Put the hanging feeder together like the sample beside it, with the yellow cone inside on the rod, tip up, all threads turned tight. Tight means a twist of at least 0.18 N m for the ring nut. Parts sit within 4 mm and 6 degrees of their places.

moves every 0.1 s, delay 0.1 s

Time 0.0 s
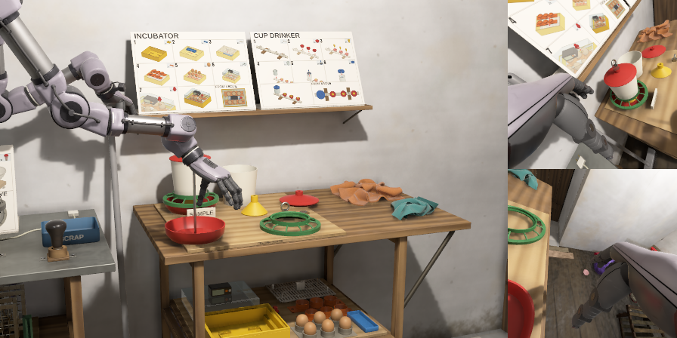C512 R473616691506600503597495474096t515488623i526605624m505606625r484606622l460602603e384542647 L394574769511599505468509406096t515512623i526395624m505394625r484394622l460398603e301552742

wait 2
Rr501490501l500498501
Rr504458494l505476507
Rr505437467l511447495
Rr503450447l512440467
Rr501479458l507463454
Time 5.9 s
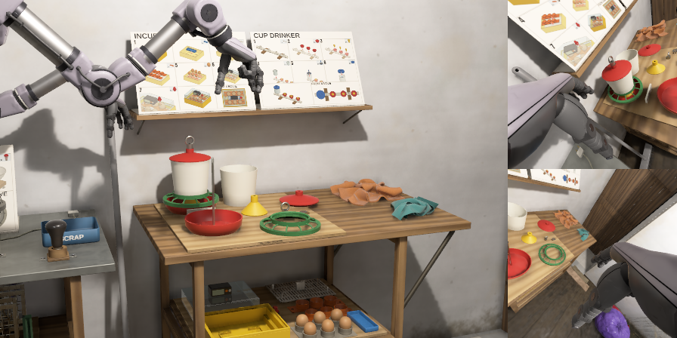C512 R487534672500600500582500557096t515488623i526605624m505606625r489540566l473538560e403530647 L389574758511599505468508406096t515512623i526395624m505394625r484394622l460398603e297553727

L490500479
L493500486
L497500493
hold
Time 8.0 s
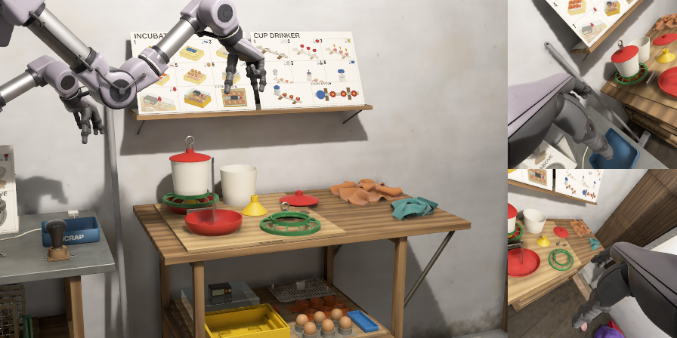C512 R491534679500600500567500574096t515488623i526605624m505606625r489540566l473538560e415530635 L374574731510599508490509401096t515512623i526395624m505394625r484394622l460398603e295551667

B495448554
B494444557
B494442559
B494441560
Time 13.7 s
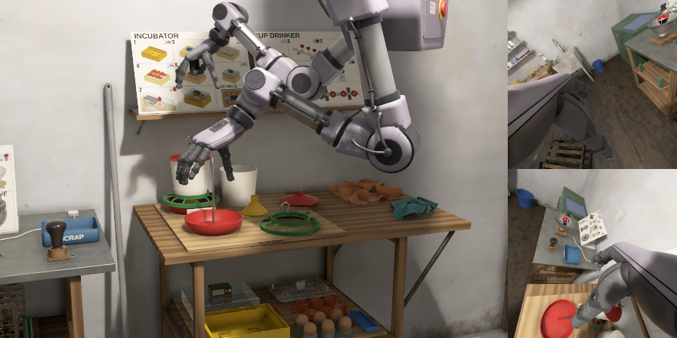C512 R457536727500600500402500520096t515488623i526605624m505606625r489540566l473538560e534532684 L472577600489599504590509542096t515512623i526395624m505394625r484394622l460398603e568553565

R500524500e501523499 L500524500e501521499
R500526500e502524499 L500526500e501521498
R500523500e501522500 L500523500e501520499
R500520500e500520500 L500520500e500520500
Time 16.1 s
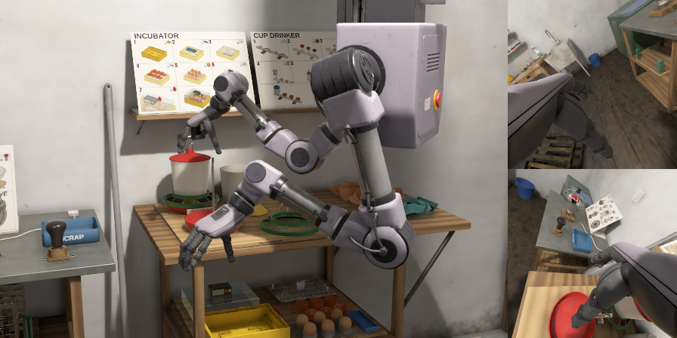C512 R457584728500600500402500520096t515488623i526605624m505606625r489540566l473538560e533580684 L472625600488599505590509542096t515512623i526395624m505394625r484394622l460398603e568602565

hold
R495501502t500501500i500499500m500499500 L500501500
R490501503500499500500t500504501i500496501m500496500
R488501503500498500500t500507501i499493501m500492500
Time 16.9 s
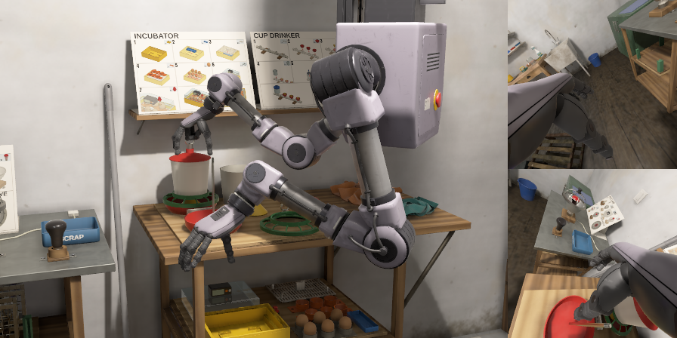C512 R452585729500600500402500518078t515500624i525592626m505594625r489540566l473538560e531578685 L472625600488599504590509542096t515512623i526395624m505394625r484394622l460398603e568602565

Rt500511500i499490500m500489500
R499500500t500511500i499490500m500489500
Rt500511500i499490500m500489500
Rt500502500i500499500m500498500
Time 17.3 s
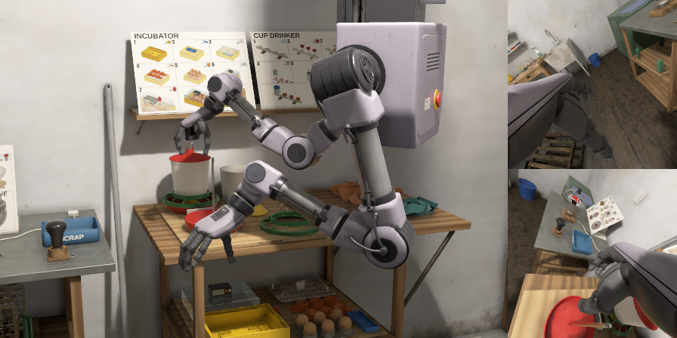C512 R452585729500600500402500518055t515512624i524581626m505582625r489540566l473538560e531578685 L472625600489599504590509542096t515512623i526395624m505394625r484394622l460398603e568602565

Rt501514498i499493499m500493498r500500498l500500498
Rt502528493i499486497m500486496r500500497l500500497
Rt499499500i500496499m500497500r500500501l500500501
R501500500t499489502i500505501m500505502r500500502l500500502
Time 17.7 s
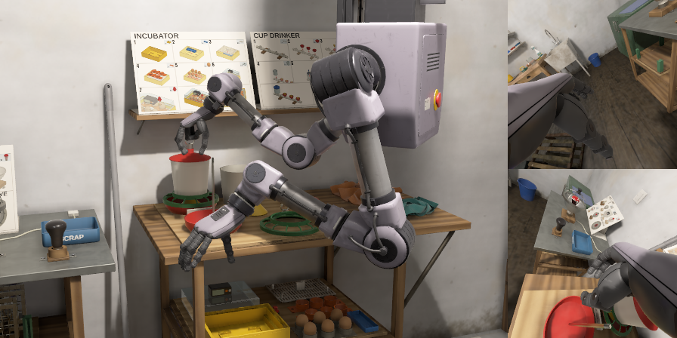C512 R452585729500600500402500518027t516529622i523571625m505571623r489540565l473538558e531578685 L472625600489599504590509542096t515512623i526395624m505394625r484394622l460398603e568602565

R504498505499502501500t499481503i501511501m500511502
R508495512498504501500
R515491521496507501500i500503500
R520489529495510502500t500499500
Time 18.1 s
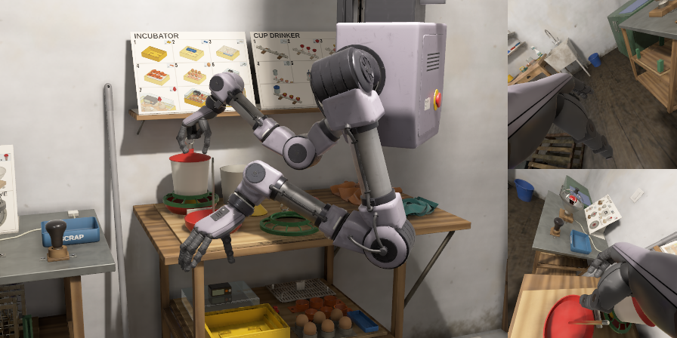C512 R454584731499600499402500521046t515516624i523577625m505577625r489540566l473538560e532578687 L472625600489599504590509542096t515512623i526395624m505394625r484394622l460398603e568602565

R526492537494512502500
R529496541494514502500
R531504542493515503500
R529512539493516505500
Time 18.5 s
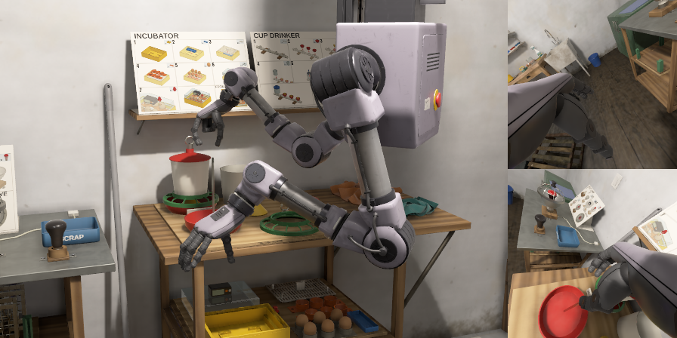C512 R465581748495599490409499540048t515515624i523578625m505578625r489540566l473538560e544580705 L472625600489599505590508542096t515512623i526395624m505394625r484394622l460398603e568602564

R528521537493518506500
R526526534494518507500
R526531534495517507500
R525534533495516506500
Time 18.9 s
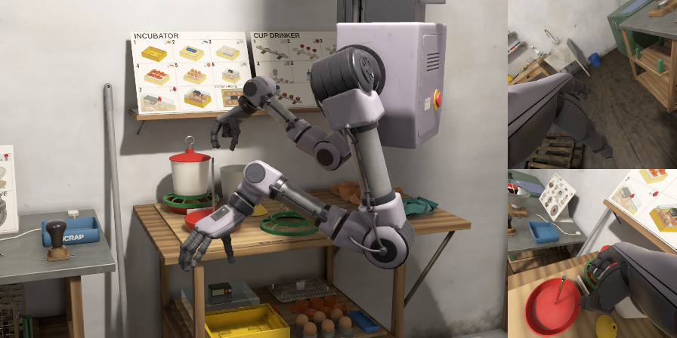C512 R476590763482597483422497563048t515515624i523578625m505578625r489540566l473538560e563585714 L472625600489599505590508542096t515512623i526395624m505394625r484394622l460398603e568602564

R524534531495515506500
R524534531495514506500
R524534531496514506500
R523534531496515506500
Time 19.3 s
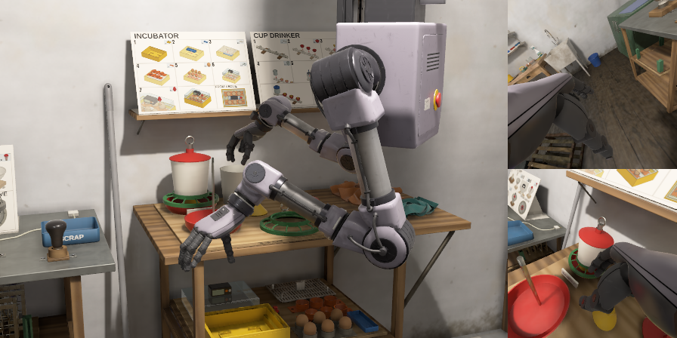C512 R485603775472594480436497576048t515515624i523578625m505578625r489540566l473538560e575586718 L472625600489599505590508542096t515512623i526395624m505394625r484394622l460398603e568602564

R523534531495515506500
R524534531495515506500
R522531528496513505500
R518527523497511504500
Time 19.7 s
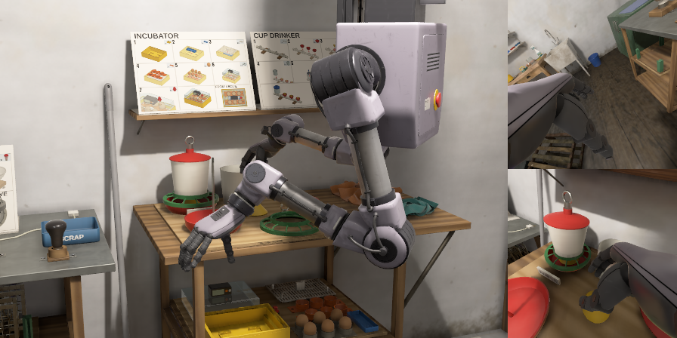C512 R495617789459589481454498589048t515515624i523578625m505578625r489540566l473538560e585586720 L472625600489599505590508542096t515512623i526395624m505394625r484394622l460398603e568602564

R512519517498509503500
R508512511499506502500
R504506505
hold
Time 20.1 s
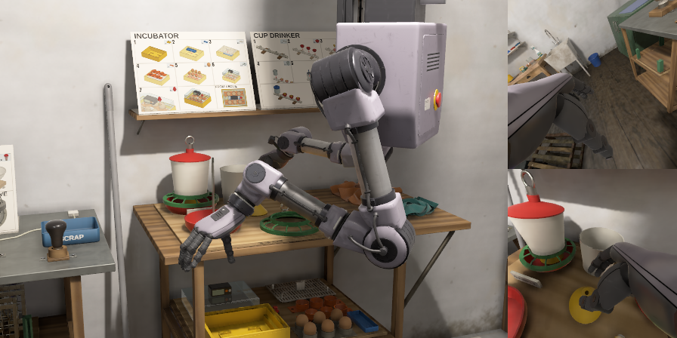C512 R500625797453586483466500594048t515515624i523578625m505578625r489540566l473538560e587585721 L472625600489599505590509542096t515512623i526395624m505394625r484394622l460398603e568602565

R500500500
hold
Rt500502500i500499500m500499500
R498505499t500505500i500495500m500496500
R497512499t500505500m500495500
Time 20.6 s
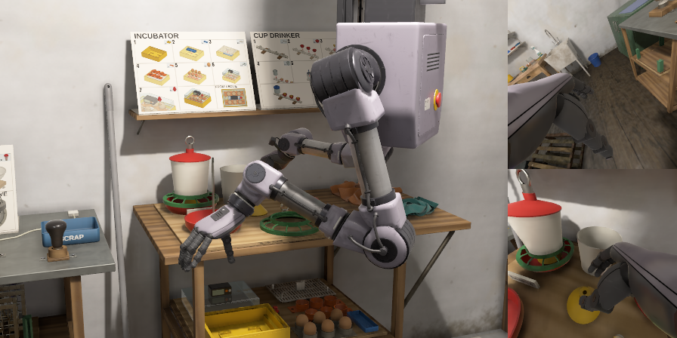C512 R501626797453586483466500594047t515516624i523578625m505578625r489540566l473538560e587585721 L472625600489599504590509542096t515512623i526395624m505394625r484394622l460398603e568602565

R495519498t500501500i500499500m500500501
R495521498500501499500t500505500i500498500m500498500r500500499l500500499
R496520498t499500500i500499500m500499500
R497515499t500502500
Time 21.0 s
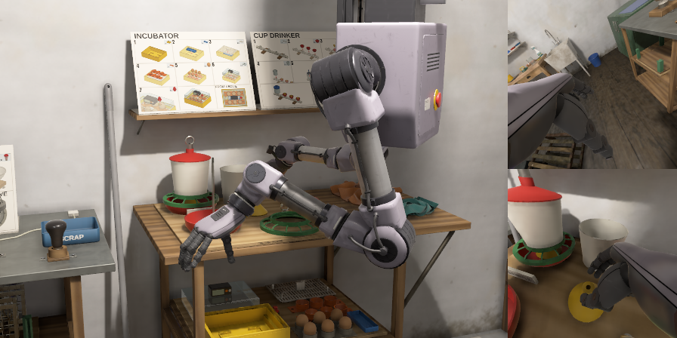C512 R499634797453587483467500594038t515521624i523574625m505574625r489540566l473538559e583587719 L472625600488599504590509542096t515512623i526395624m505394625r484394622l460398603e568602565

R499512500t500499500m500499500
R500510500500500500500
R500507500r500500501
hold
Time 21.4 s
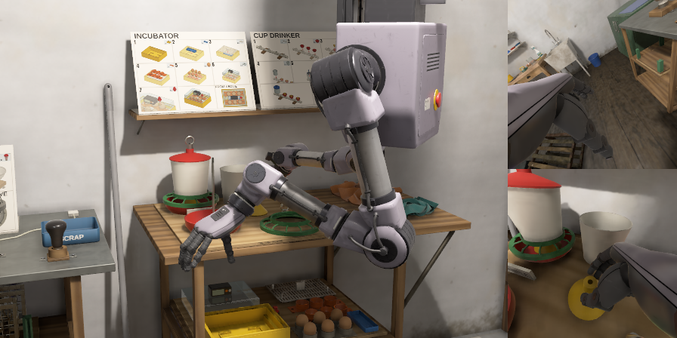C512 R498639796453587483467500594038t515521624i523573625m505573625r489540566l473538559e580587717 L472625600489599504590509542096t515512623i526395624m505394625r484394622l460398603e568602565

hold
hold
Rt500503500i500497500m500497500
Rt500506500i499494500m500493500
Rt500509500i499491500m500491500
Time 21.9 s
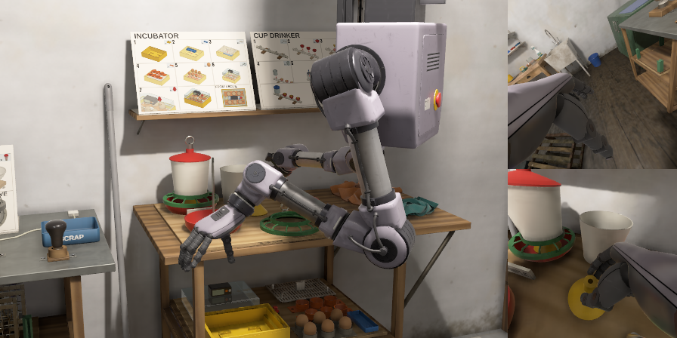C512 R498640796453587484467500594035t515522624i523571625m505571625r489540566l473538559e580587717 L472625600489599504590509542096t515512623i526395624m505394625r484394622l460398603e568602565

Rt500508500i499493500m500496500
Rt500504499i500498499m500498499r500500499
Rt501510497i500496499m500495498r500500497l500500498
Rt502515495i499493498m500492497
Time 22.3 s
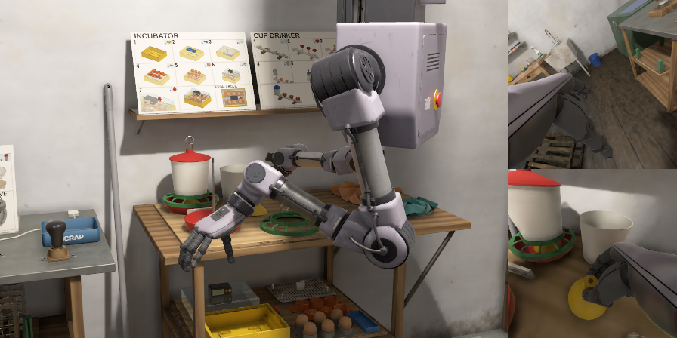C512 R498640796453587484467500594022t515528624i522565625m505566625r489540566l473538559e580587717 L472625600489599504590509542096t515512623i526395624m505394625r484394622l460398603e568602565

Rr500500497l500500497
Rt501514496i499492498m500491497r500500497
Rr500500497l500500498
Rr500500497l500500498
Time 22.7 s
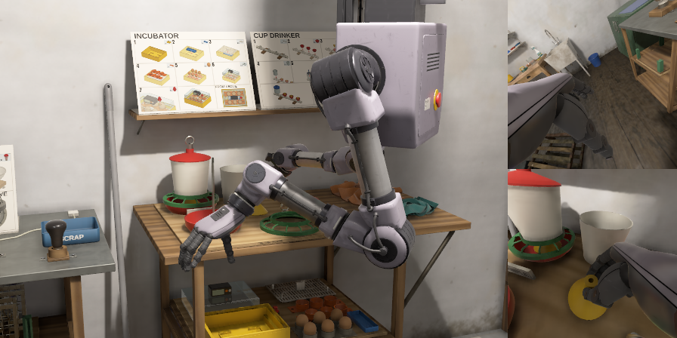C512 R498640796453587484467500594019t515530624i522564625m505565625r489540562l473538556e580587717 L472625600489599504590509542096t515512623i526395624m505394625r484394622l460398603e568602565

Rm500492497r500500497l500500498
hold
R500497500r500501498l500501498
R500490500
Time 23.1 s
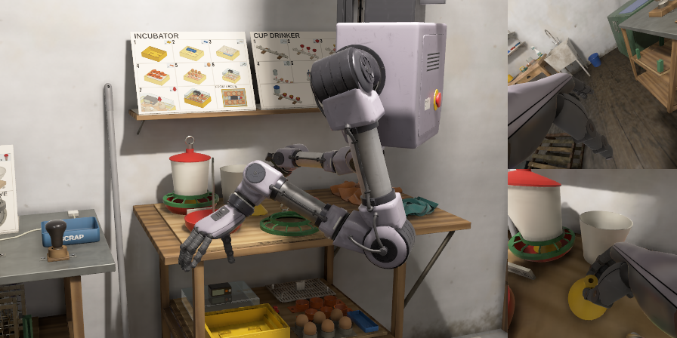C512 R498639796453587484467500594019t515530624i522564625m505564625r489540558l473538554e580587717 L472625600489599504590509542096t515512623i526395624m505394625r484394622l460398603e568602565

R499482499
R497477496500499500500r500501498l500501499
R495472492
R491467488500497499500
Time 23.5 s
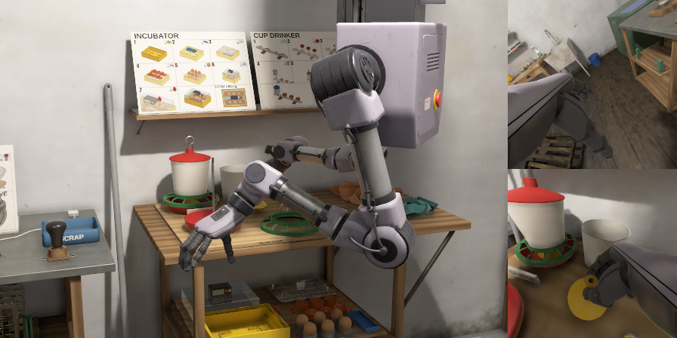C512 R498631795453587483466500594019t515530624i522564625m505564625r488542556l472539552e582587718 L472625600489599505590509542096t515512623i526395624m505394625r484394622l460398603e568602565

R487462484500496499500
R484457481500496499500
R484454479500496499500
R484453478500495499500
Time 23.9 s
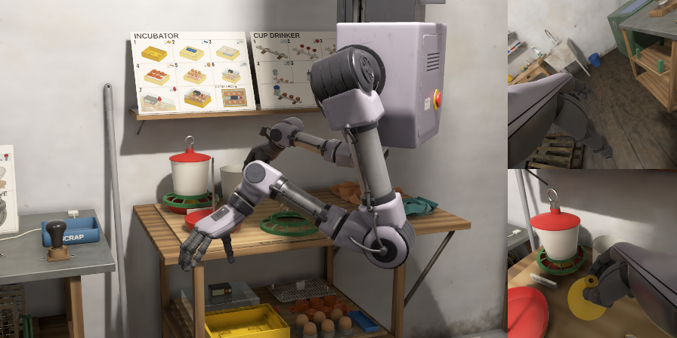C512 R492615788456588482462500593019t515530624i522564625m505564625r488542556l472539552e583587719 L472625600489599504590509542096t515512623i526395624m505394625r484394622l460398603e568602565

R483451478500495499500
R483452478500495499500
R482451477500495499500
R481455476500494499500
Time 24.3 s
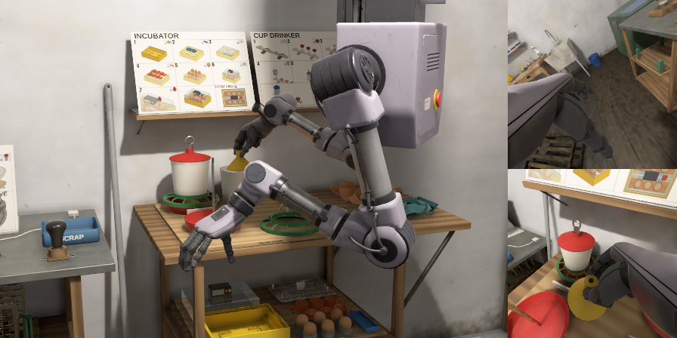C512 R485591777458589479455500590019t515530624i522564625m505564625r488542556l472539552e575585719 L472625600488599504590509542096t515512623i526395624m505394625r484394622l460398603e568602565

R479459472500494499500
R476464467500495499500
R473471463501496499500
R471479461501496499500
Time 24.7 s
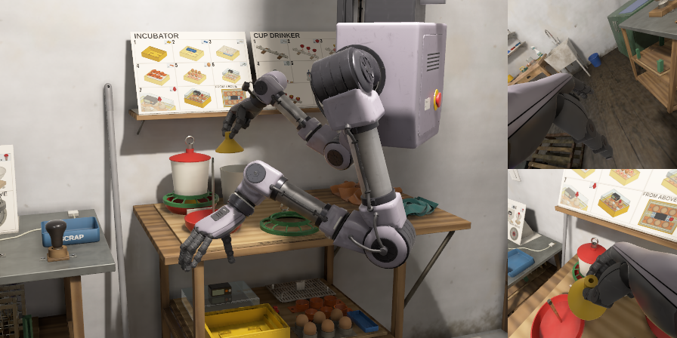C512 R476577765461589477450500586019t515530624i522564625m505564625r488542556l472539552e564583716 L472625600488599504590509542096t515512623i526395624m505394625r484394622l460398603e568602565

R473488463500496498500
R478498470500496498500
R485507480500497499500
R494511491500498500500
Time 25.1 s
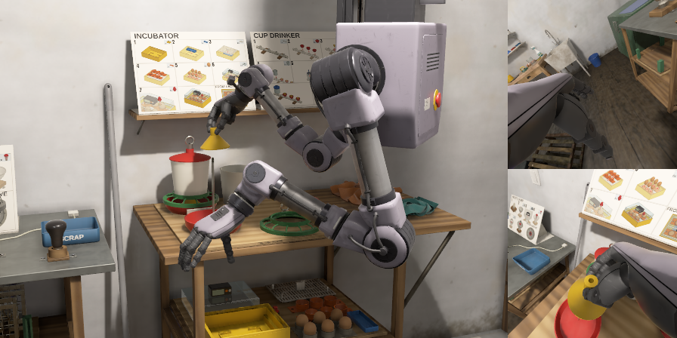C512 R466573751464590476445500584019t515530624i522564625m505564625r488542556l472539552e547583704 L472625600488599504590509542096t515512623i526395624m505394625r484394622l460398603e568602565

R499510498500498500500
R500506501
hold
hold
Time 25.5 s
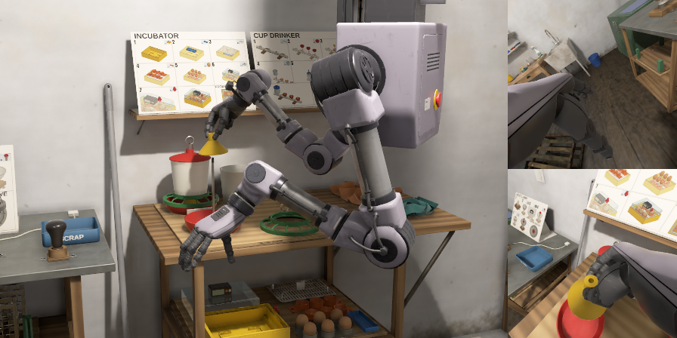C512 R465577750464590475443500582019t515530624i522564625m505564625r488542556l472539552e547584701 L472625600489599504590509542096t515512623i526395624m505394625r484394622l460398603e568602565

hold
R501504500499500503500
R502509499499500506500
R502514499
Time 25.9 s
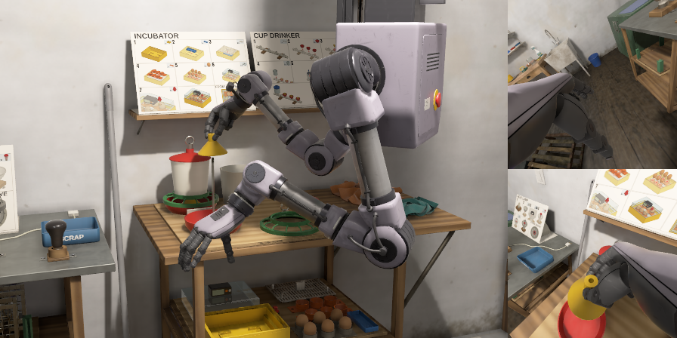C512 R465578749462589475443499582019t515530624i522564625m505564625r488542556l472539552e548585701 L472625600488599505590509542096t515512623i526395624m505394625r484394622l460398603e568602565

R501516499
R499521500
R500527500
R500533500
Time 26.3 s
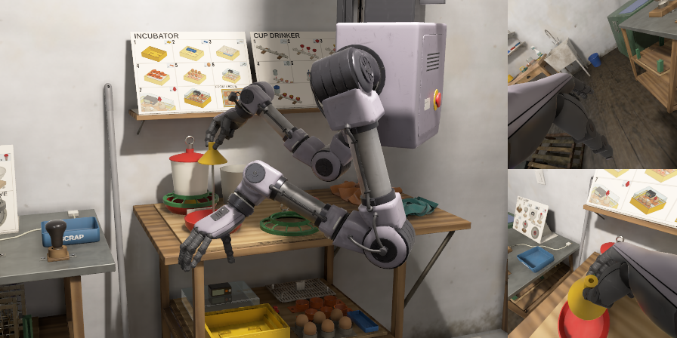C512 R465586749460588475443498582019t515530624i522564625m505564625r488542556l472539552e553589700 L472625600488599504590509542096t515512623i526395624m505394625r484394622l460398603e568602565

R500535500
R500537500
R500537499
R500537499
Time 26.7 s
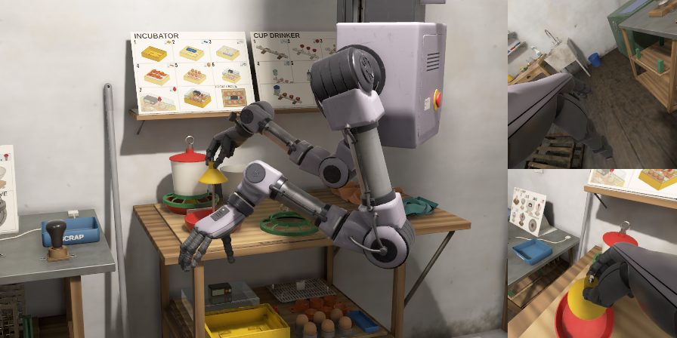C512 R465601749460588474443498582019t515530624i522564625m505564625r488542556l472539552e558593697 L472625600489599504590509542096t515512623i526395624m505394625r484394622l460398603e568602565

R500537500
R500537501
R501537500
R501537500
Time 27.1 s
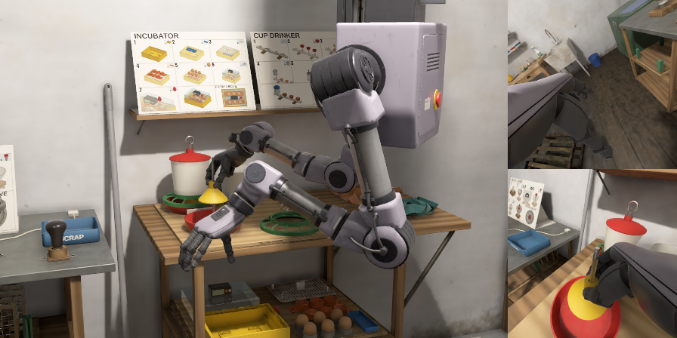C512 R465617749460588474443498582019t515530624i522564625m505564625r488542556l472539552e562595693 L472625600489599504590509542096t515512623i526395624m505394625r484394622l460398603e568602565

R500536500
R500531500
R500524500
R500516500
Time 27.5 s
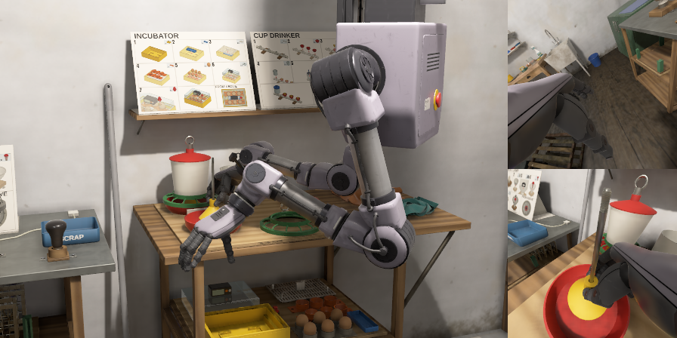C512 R466632749460588474443498582019t515530624i522564625m505564625r488542556l472539552e563597691 L472625600488599504590509542096t515512623i526395624m505394625r484394622l460398603e568602565

R500511500
R500508500
R500507500
R500507500
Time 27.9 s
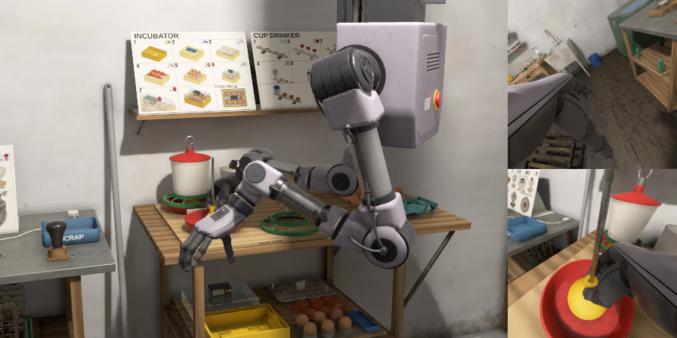C512 R466637749460588474443498582019t515530624i522564625m505564625r488542556l472539552e563597691 L472625600489599504590509542096t515512623i526395624m505394625r484394622l460398603e568602565

R500507500
hold
R500501500
hold
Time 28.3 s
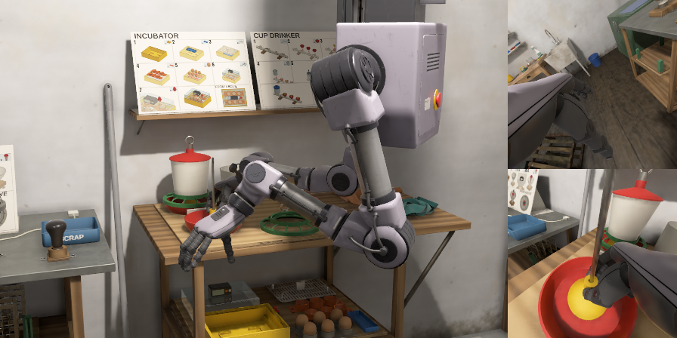C512 R465639749460588475443498582021t515529624i522564625m505565625r488542555l472539552e563597690 L472625600489599504590509542096t515512623i526395624m505394625r484394622l460398603e568602565

hold
Rt501507498i500496499m500496499r500501500
Rt500499500i500499500m500499500r500500499
Ri500501500m500501500r500499500
R500500500500499500500r500499500
Rt500500499i500501500m500501500
R500499501500500500500t500499500i500501500m500501500
R503493502t500495500i501505500m500505500r500500501
R507487503t500491501i501509500m500509500r500499505l500499504
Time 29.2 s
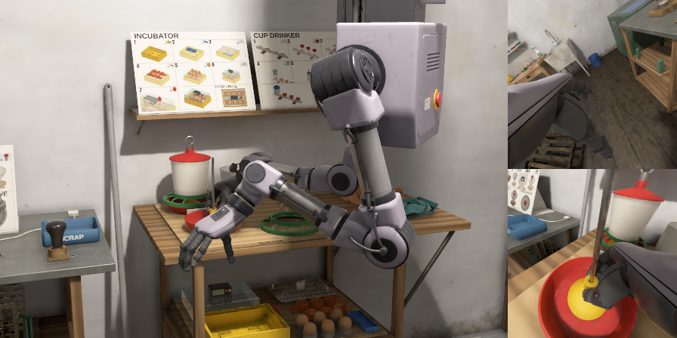C512 R465639749460588474443498582023t515527623i522566625m505566625r488541555l472539552e563597691 L472625600489599504590509542096t515512623i526395624m505394625r484394622l460398603e568602565

R515480505500501500500t500489501i501511500m500511500r500499505
R522478504t500488500i501512500m500511500r500499506l500499505
R533485499502503495500t500489500i501511500m500511500r500500506l500499504
R541497492504505491500l500499503
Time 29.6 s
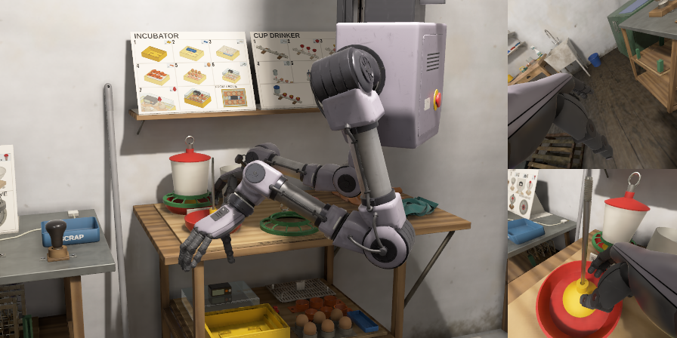C512 R471631751459588475444498583047t515516624i523578625m505578625r489540561l473538556e569598692 L472625600489599505590509542096t515512623i526395624m505394625r484394622l460398603e568602565

R545504487505506490500r500500503l500500502
R547506486505506489500l500500501
R547506487504506489500
R546506488504506490500
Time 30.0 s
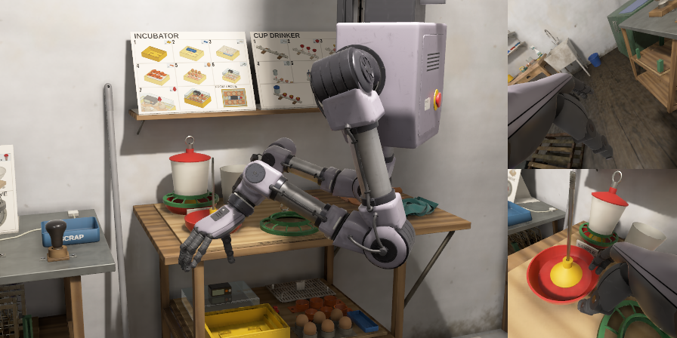C512 R491631747470594484451499587061t515509624i524585625m505585625r489540566l473538559e582603686 L472625600489599505590508542096t515512623i526395624m505394625r484394622l460398603e568602565

R547506487505505490500
R548506486505505489500
R547506487504506489500
R546506488504506490500
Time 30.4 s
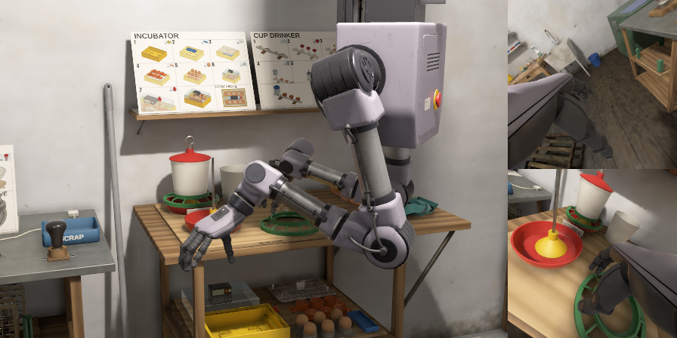C512 R511633742483598493458499591062t515509624i524585625m505585625r489540566l473538559e596605678 L472625600489599504590508542096t515512623i526395624m505394625r484394622l460398603e568602565

R541506489504505491500
R535505490504504492500
R524504493502503494500
R516502496501502496500
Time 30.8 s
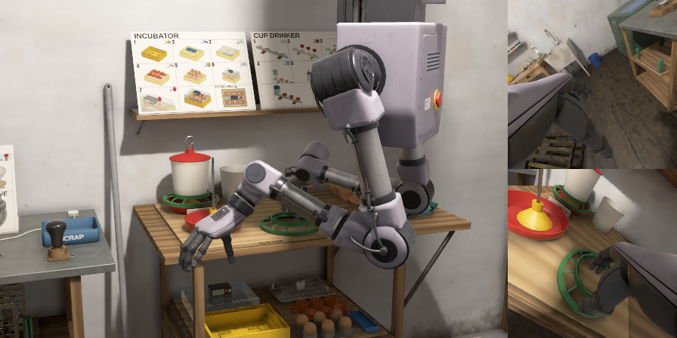C512 R529635738496600500465498594062t515509624i524585625m505585625r489540566l473538559e607604671 L472625600489599504590508542096t515512623i526395624m505394625r484394622l460398603e568602565

R508501499
hold
hold
hold
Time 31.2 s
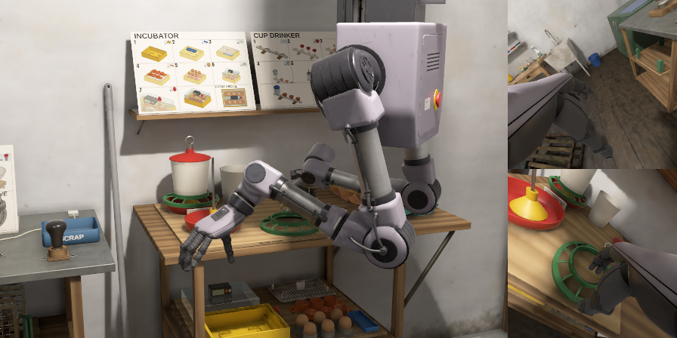C512 R534636737499600501467498594062t515509624i524585625m505585625r489540566l473538559e610604669 L472625600489599504590509542096t515512623i526395624m505394625r484394622l460398603e568602565

hold
R500507500t500502500i500499500m500498500
R500514500t500504500i500498500
R500519499t501509500i500496500m500496500r500500498l500500499
R500521500t501500500i500499500m500499500r500500501l500500501
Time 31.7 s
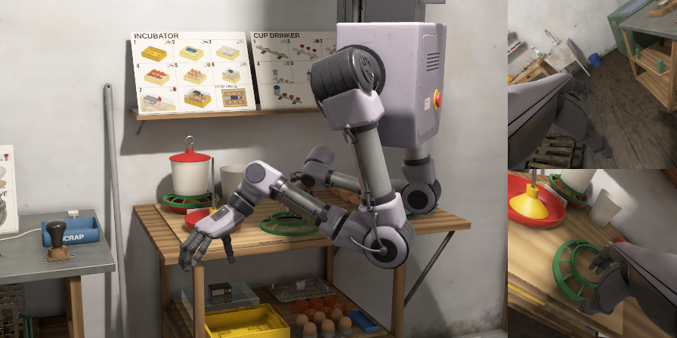C512 R534639737499600501467499594059t515510624i524584625m505584625r489540566l473538559e610604669 L472625600489599504590509542096t515512623i526395624m505394625r484394622l460398603e568602565

R500520500t500498500r500500501l500500501
R500516500m500501500r500500501
R500513499i500501500
R500510500t500499500
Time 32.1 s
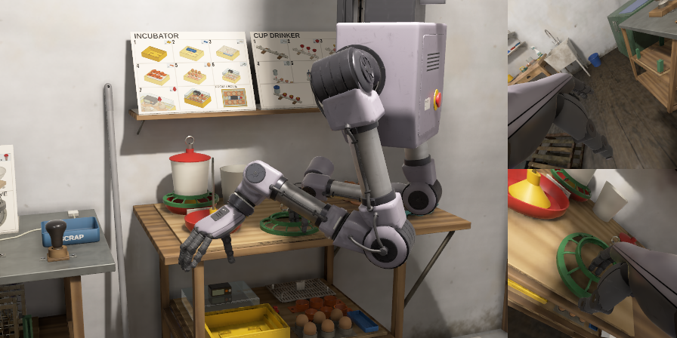C512 R534647737499600501467499594057t515511624i524583625m505583625r489540566l473538560e610604667 L472625600489599504590509542096t515512623i526395624m505394625r484394622l460398603e568602565

R500506500
hold
hold
Rt500502500i500498500m500498500
Rt500505500i499495500m500495500
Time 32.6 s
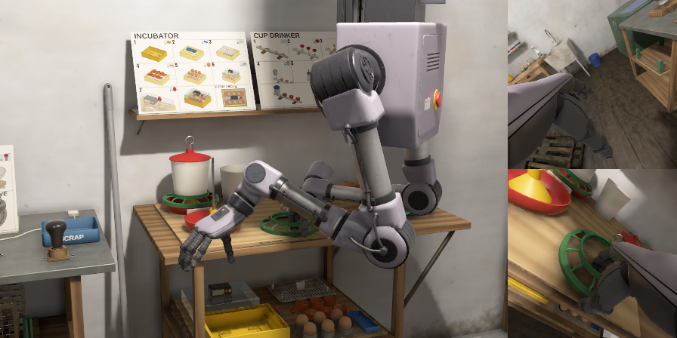C512 R534650737499600501467498594058t515511624i524583625m505583625r489540566l473538560e610604667 L472625600489599504590509542096t515512623i526395624m505394625r484394622l460398603e568602565

Rt500509500i499491500m500492500
Rt500511500i499490500m500490500
Rt500501500i500499500m500499500
Rt500504499i500499499m500499499r500500499l500500499
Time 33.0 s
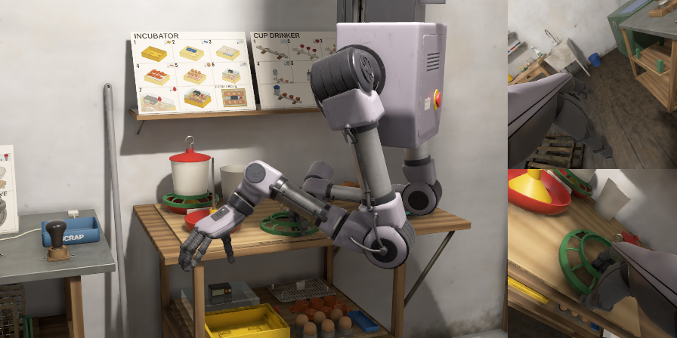C512 R534650737499600501467498594040t515519625i523575625m505574625r489540566l473538560e610604667 L472625600489599504590509542096t515512623i526395624m505394625r484394622l460398603e568602565

Rt501509498i500496499m500497499r500500497l500500497
Rt501513497i500494499m500494498
Rt501511498m500496499r500500497l500500497
Rt501511498i499491499m500495499r500500497l500500498
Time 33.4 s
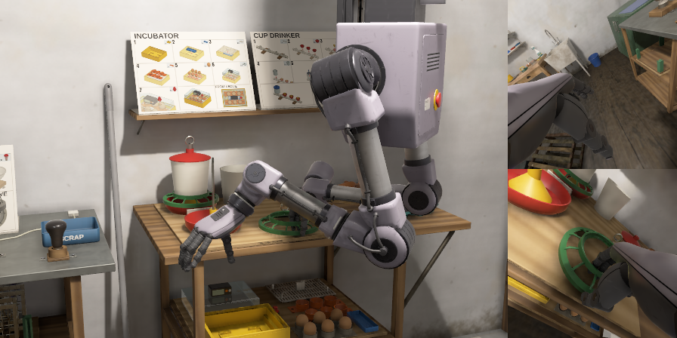C512 R534650737499600501467499594035t515523623i523575625m505571624r489540564l473538557e610604667 L472625600489599504590509542096t515512623i526395624m505394625r484394622l460398603e568602565

Rr500500497l500500498
Rt501511498i499491499r500500497l500500498
Rt501512498r500501497l500500498
R500499500t501513498m500498500l500501498
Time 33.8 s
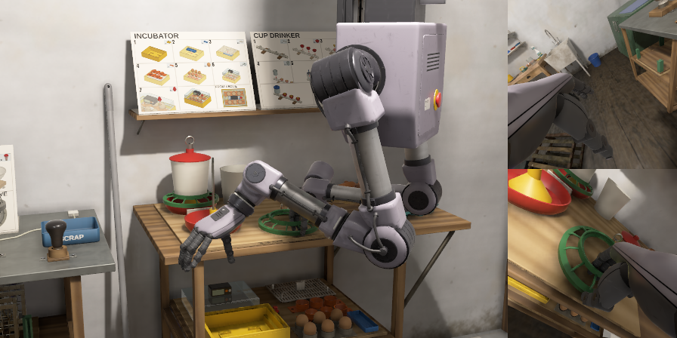C512 R534650737499600501467499594033t515523624i523572625m505569624r489540560l473538554e610604667 L472625600489599504590509542096t515512623i526395624m505394625r484394622l460398603e568602565

R500493500t502513498r500501498l500501498
R500487500
R498480500r500501498l500501498
R496476500500499500500
